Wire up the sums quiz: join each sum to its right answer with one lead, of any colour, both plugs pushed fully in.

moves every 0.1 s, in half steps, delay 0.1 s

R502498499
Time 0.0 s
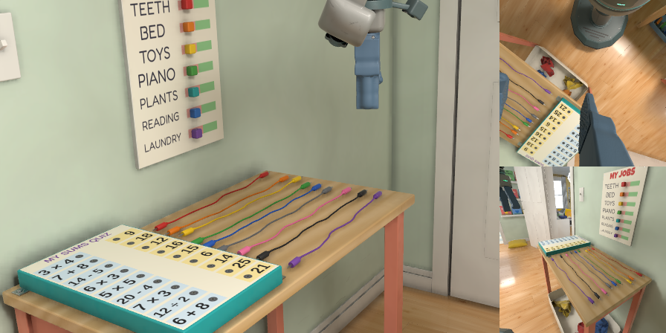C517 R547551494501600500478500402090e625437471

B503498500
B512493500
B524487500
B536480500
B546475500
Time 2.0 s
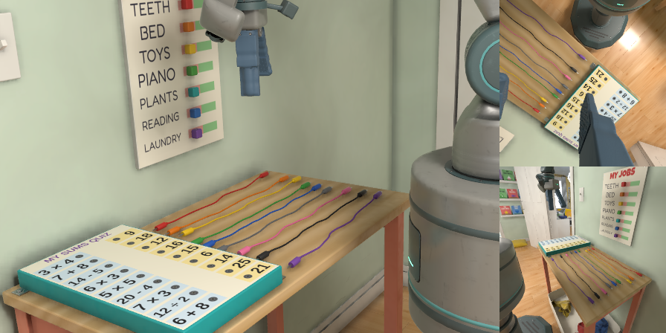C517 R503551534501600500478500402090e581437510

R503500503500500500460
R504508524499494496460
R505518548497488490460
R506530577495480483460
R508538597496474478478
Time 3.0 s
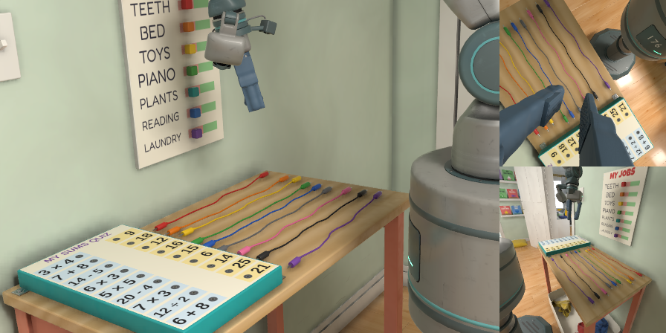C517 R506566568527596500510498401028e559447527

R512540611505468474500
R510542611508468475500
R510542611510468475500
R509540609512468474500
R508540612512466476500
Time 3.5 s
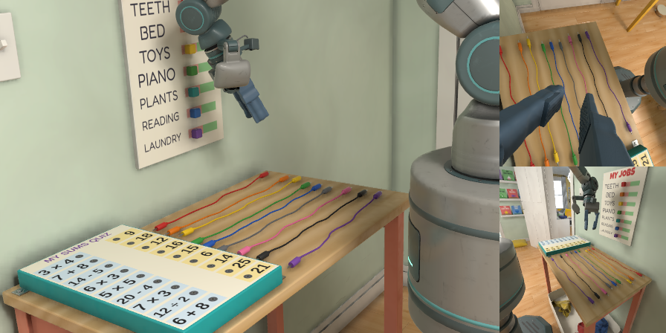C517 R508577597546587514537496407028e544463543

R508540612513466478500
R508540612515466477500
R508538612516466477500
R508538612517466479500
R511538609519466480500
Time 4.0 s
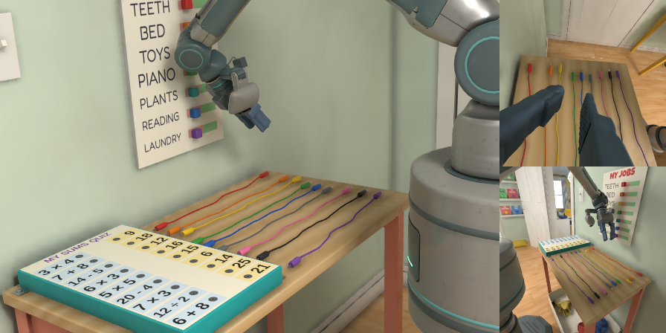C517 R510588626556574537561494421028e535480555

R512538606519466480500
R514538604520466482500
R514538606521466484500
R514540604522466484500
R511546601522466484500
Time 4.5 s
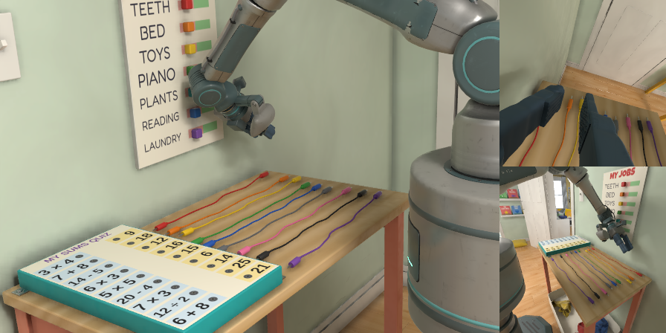C517 R514599654553558563579493440028e533496565

R507562587523466485500
R503574572524468487500
R493574550519474493500
R484566531512484497500
R480548518506490500500
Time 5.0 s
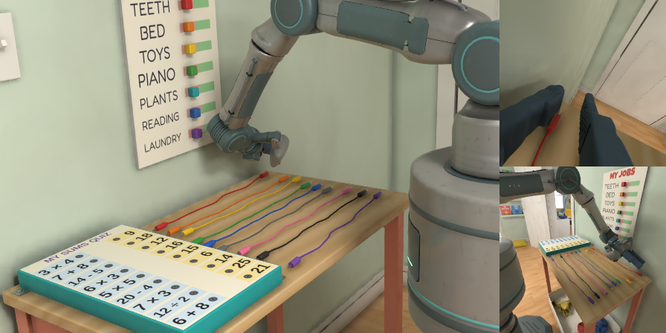C517 R515617673541540582591492459028e533516575

R482534511
R489514505
R496504499
R501498496500500500500
R501496498
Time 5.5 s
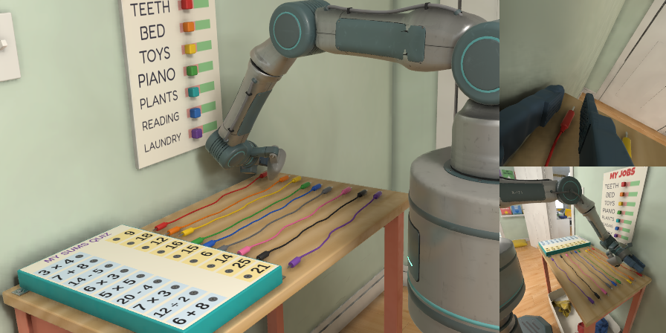C517 R512624676538539584592492462028e532527576

hold
R499498498500500500494
R496506493500498500500
R494514491500496500500
R496518495
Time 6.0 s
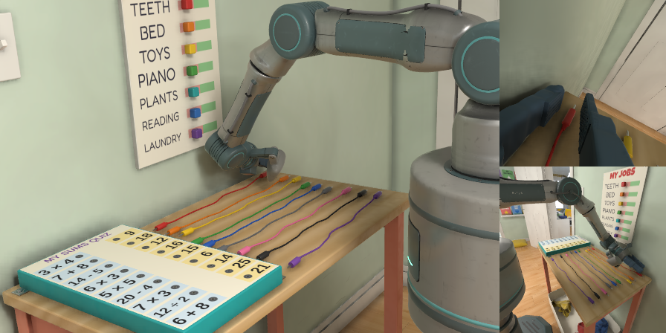C517 R511625675538539584592492462024e532527576

R500518500
R502516501
R502512501
R502510499
R501510498
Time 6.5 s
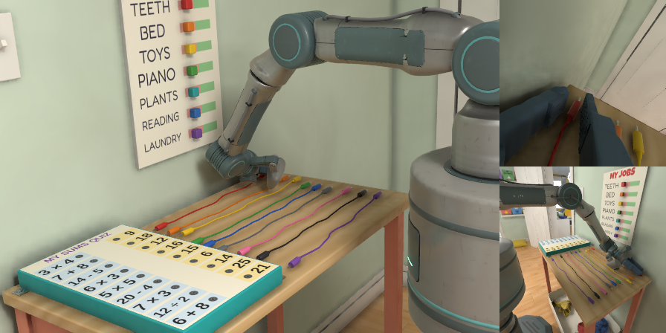C517 R511630676537539584592492463022e531532576

hold
hold
R503498497
R504496499
R504496501
R504498501
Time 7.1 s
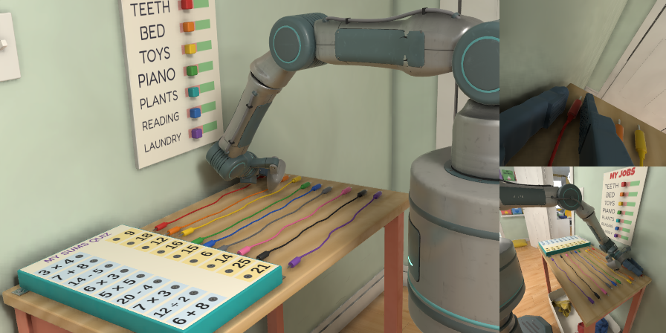C517 R511631676537539584593492463022e531533576

R504500501
hold
R504500499500500500478
hold
hold
hold
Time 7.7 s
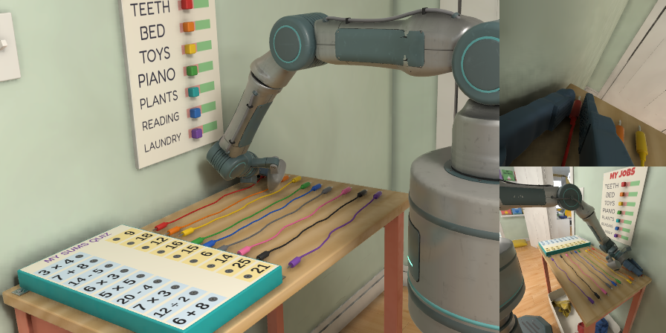C517 R511631676537539584593492463011e532533576

hold
hold
R511474493496502501500
R517450487491506505500
R519428485480512512500
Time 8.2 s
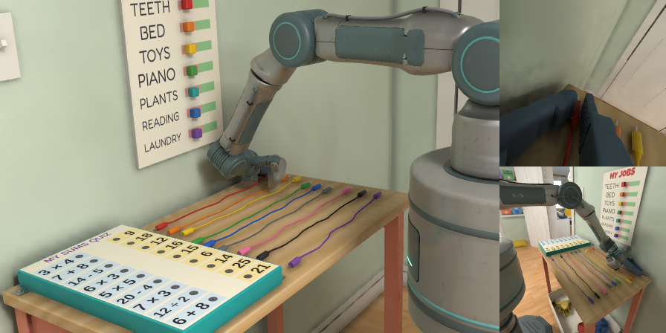C517 R512628675537541584593492463010e532531576

R519428480473518516500
R521430480472524518500
R521436480472526518500
R516438481472526520500
R512438482473526522500
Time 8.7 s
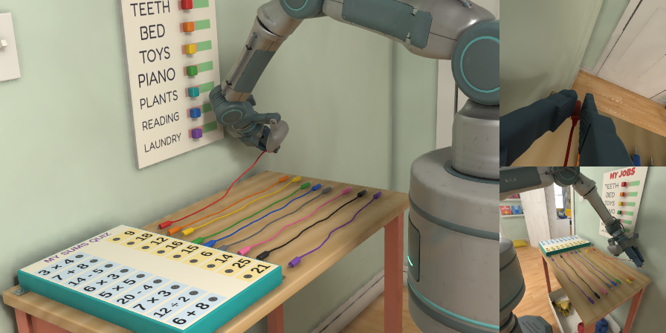C517 R517612671543563565586495449010e537509576

R508436485473524524500
R505436486475524523500
R503436487476524525500
R502438485478524525500
R504436484478524527500
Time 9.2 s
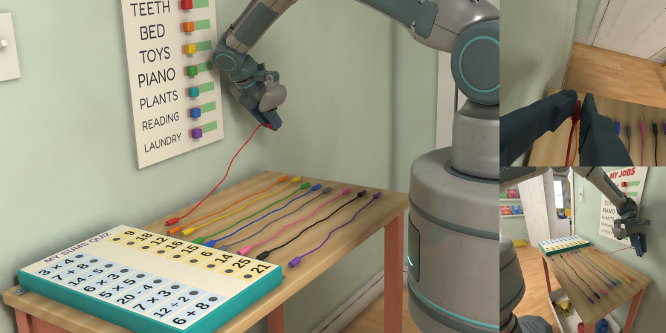C517 R518596668539583540573498432010e544496576

R502436483480524526500
R501436479481524528500
R500438477481524528500
R499436475481524528500
R501438475481524528500
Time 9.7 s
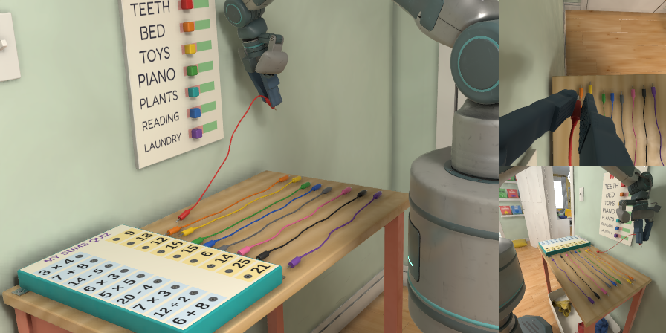C517 R518581664524596517557501418010e552487577

R501438473481524528500
R500436471483524529500
R498438469486522531500
R497438468486524531500
R497438466486524531500
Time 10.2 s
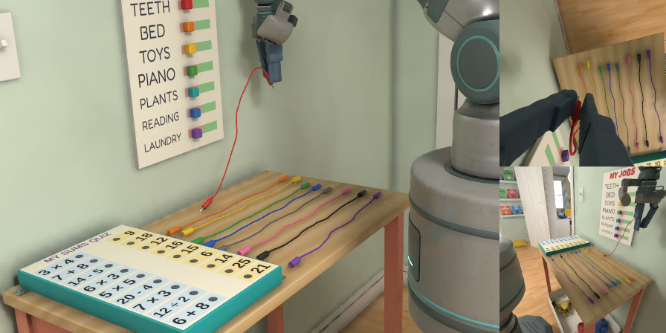C517 R517566657500600500539500408010e562478576

R493436458489526530500
R486436440494530522500
R474442420495534514500
R460472405496538507500
R450506402497538505500
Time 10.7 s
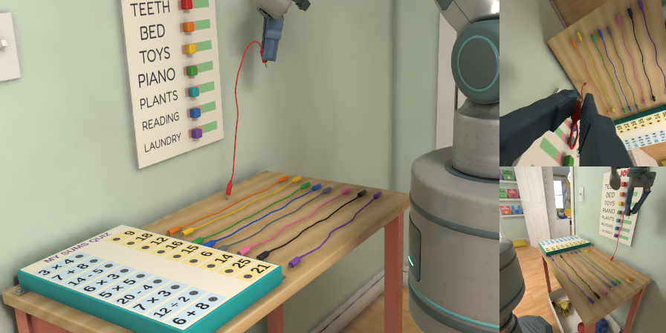C517 R513551642480598497512499401010e570462565

R443530406497538503500
R440538411499538502500
R438544415499538502500
R436548418499538502500
R436548424499538502500
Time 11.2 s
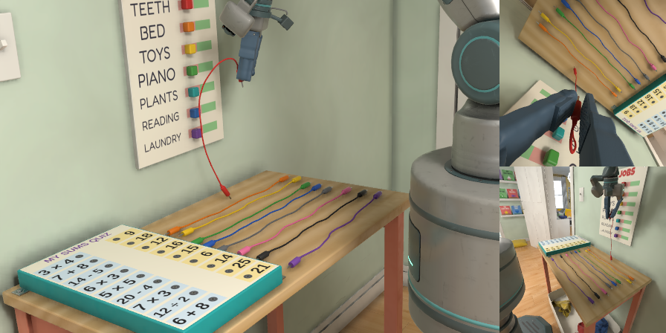C517 R498560619478597503478498403010e566454551

R437548430499536502500
R440546433499534502500
R445542436501532502500
R446540440501530502500
R449540441501530502500
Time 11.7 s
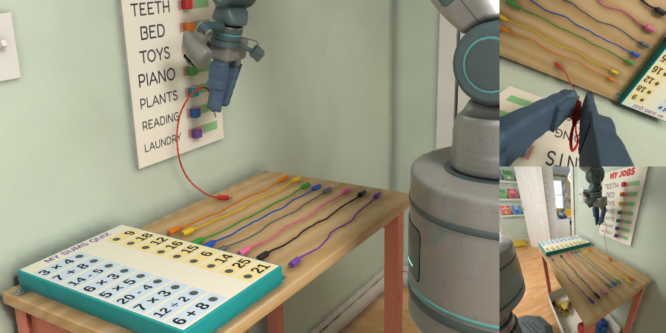C517 R482573602479597510449498414010e557455545

R449538443499530502500
R452536445499528502500
R452536447501528502500
R450536447501528502500
R453534449501526502500
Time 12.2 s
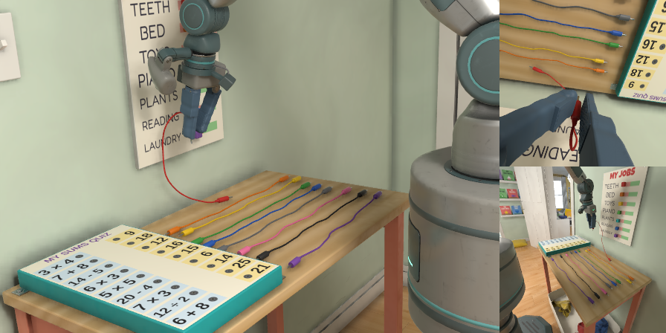C517 R468584588481597515429497430010e546460540

R455532450501526504500
R459532455504524505500
R462530459505522505500
R462528461507522504500
R462526461508522506500
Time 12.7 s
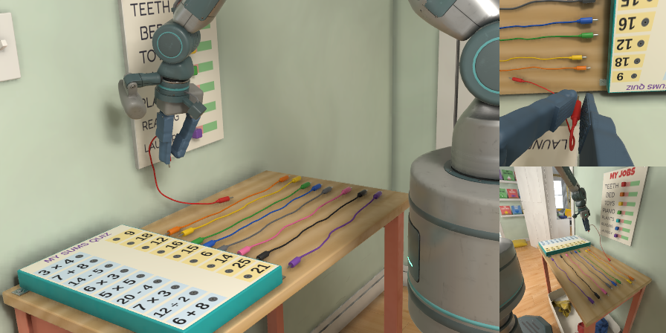C517 R457592577482596521416496447010e536466534

R463526462508522506500
R463528464507522504500
R461532463507522504500
R456536460508522506500
R446542453510520506500
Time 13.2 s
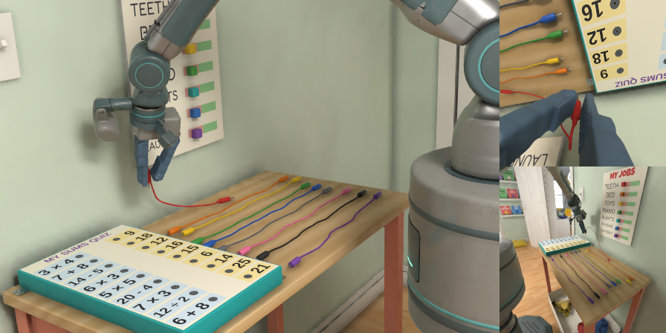C517 R445602566484593532406496466010e524476526

R438550448507516504500
R441554452505508503500
R454548461
R470538473
R483528482
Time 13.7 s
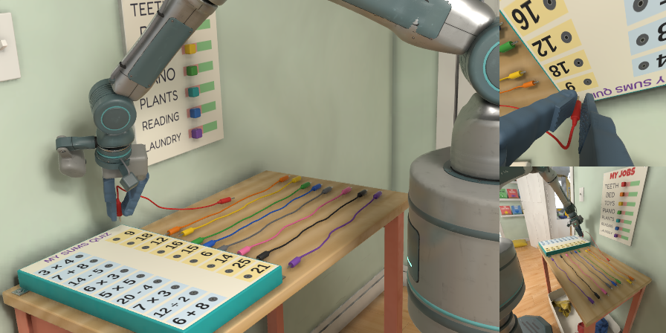C517 R433614556485592537404496473010e514489520

R494514491
hold
R502496499
hold
hold
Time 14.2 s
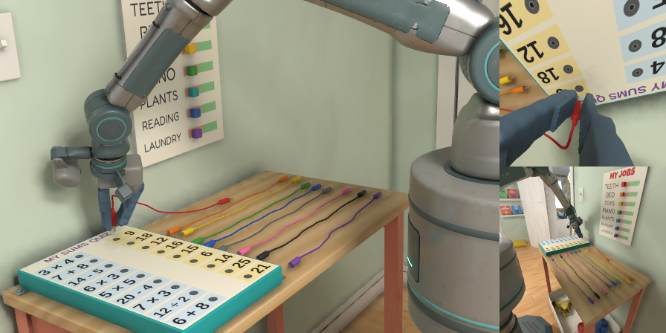C517 R431617554485592537404495472010e512493519

hold
hold
R504494499
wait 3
R502508499
R503518497499500498500
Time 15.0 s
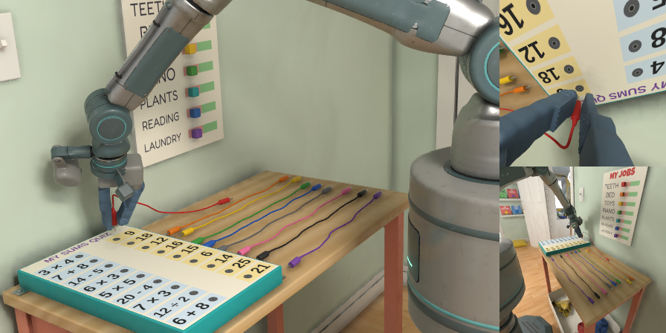C517 R431617554485592537404495472010e512493519

R503518497
R501512498
R502510499
R502512499
hold
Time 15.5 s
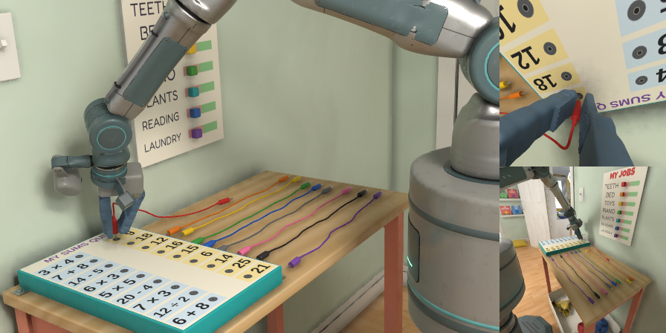C517 R431621554486592537404496472010e510496519

R502502499
hold
R502500499500500500500
R502502499
R502508499
R502514499
R502514499
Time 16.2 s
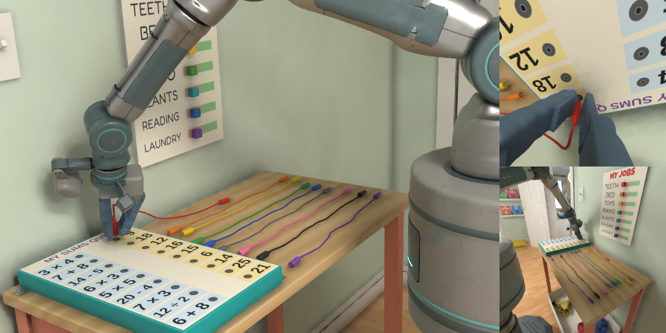C517 R431622554486592537404496473010e510497519

R502506499
R502502499
R502498499498500501510
R502498499500500500507
R504496499500500500500
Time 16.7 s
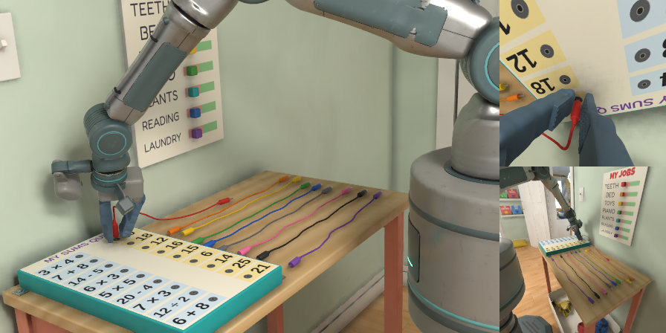C517 R431623554486592537404496473020e510498519

R504496499
R501494504
R496490518508500498500
R492484531515500496500
R493486529
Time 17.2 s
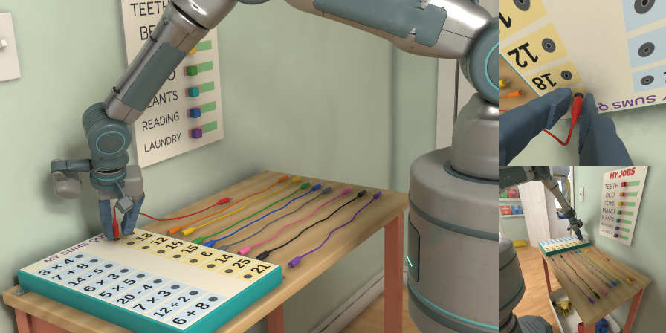C517 R431622556487591540404498472017e510498519

R499490519
hold
hold
hold
R502496499502500499483
hold
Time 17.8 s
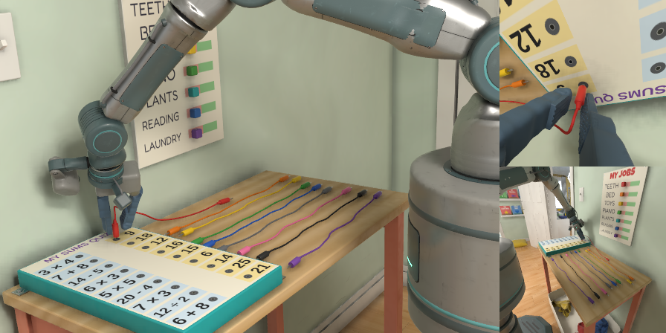C517 R430621559488589543404500472017e509499519

hold
R502498499
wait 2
R502502499
R502512499
R502520499
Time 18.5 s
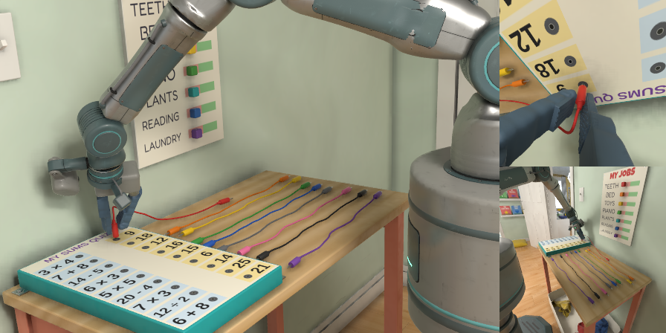C517 R430621559488589544404500472011e509499519

R502528499
R502530501
R502526501
hold
hold
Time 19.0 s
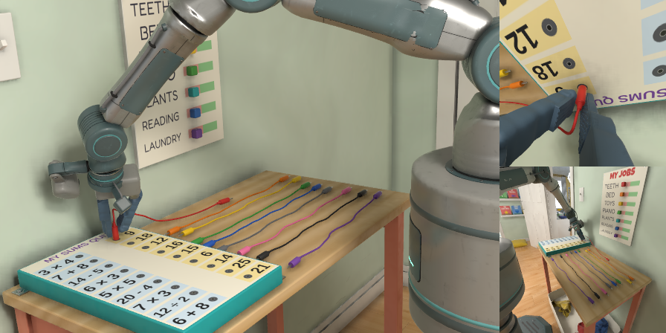C517 R430622559488589544404500472011e508501519

R502512499
R502504499498500501510
R502502499498500501507
R502500499
R504494499
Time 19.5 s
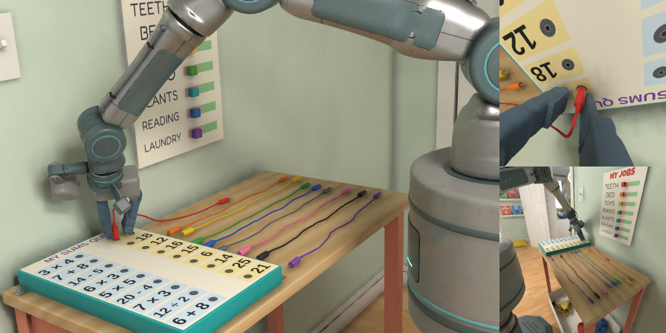C517 R430623559488589543404501472021e508501519

R504488499
R501470496
R500446494498498501500
R506428498494490500500
R514428506487482497500
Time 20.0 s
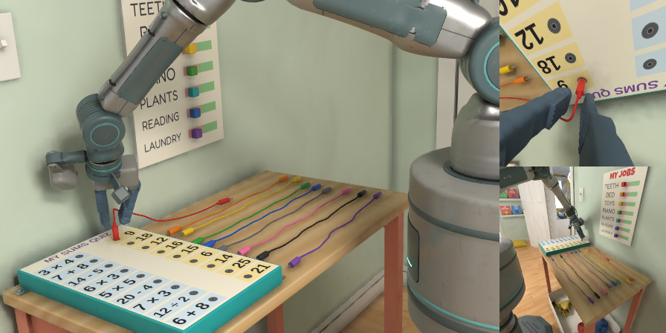C517 R430616558487590542404500471018e510497519

R519440516484478494500
R525454522484478494500
R528470528484478494500
R531478531484478494510
R534486532485478492500
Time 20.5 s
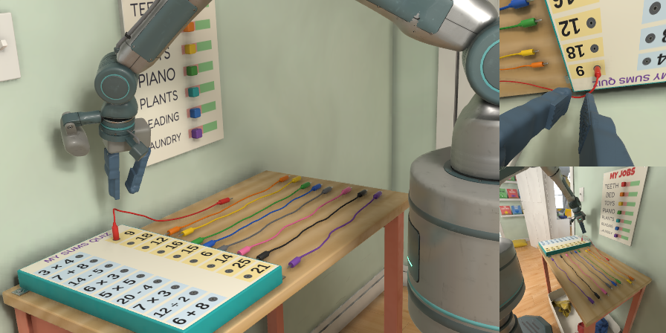C517 R435604564484595527412499453018e518484525

R536490534485478492500
R539494535485476492500
R539496537485476492500
R543498538484474488500
R548498541484472486500
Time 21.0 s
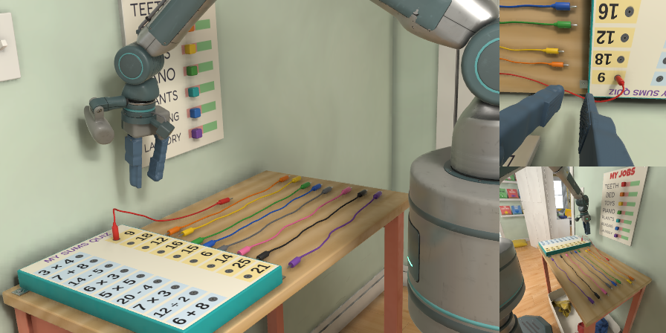C517 R444602573488599512423498437028e523481535

R553498544484470486500
R560498546483468484500
R566498544485466481500
R569500541485466481500
R572500536487466481500
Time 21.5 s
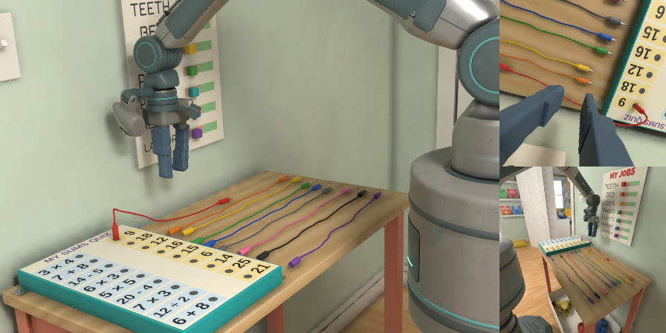C517 R461603586503600494446497416028e527485549

R576500535488468478500
R579502532490468478500
R583506531490468478500
R583506531492466477500
R583506531493466475500
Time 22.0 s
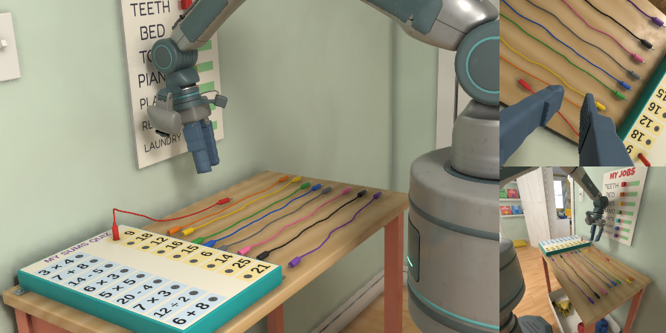C517 R479604594522597488469495405028e530487555

R580506534493466475500
R576510537495468474500
R571510541498468476500
R565510542499466475500
R561510548499466475500
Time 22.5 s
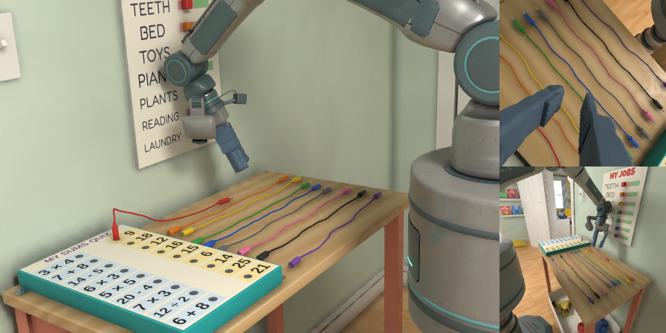C517 R498607604545589493497494400028e530492560

R555510551501466475500
R554510554504466476500
R552508554504466476500
R552510554506466476500
R551510557508466475500
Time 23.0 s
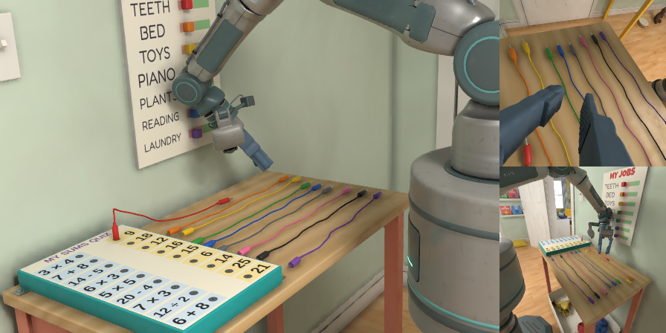C517 R512610618562578510525492404028e530499564

R545510560508466477500
R538508564511466478500
R530508571511466478500
R522510575513466478500
R520512580513466480500
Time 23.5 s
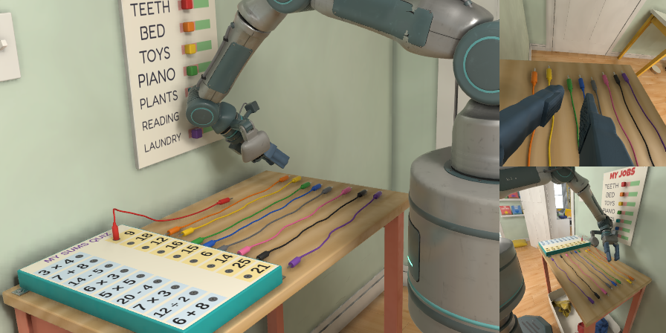C517 R522613635570562535551491415028e529505567

R516514581516466481500
R511520580516466481500
R508528575516466483500
R505532565515470486500
R502534553514476490500
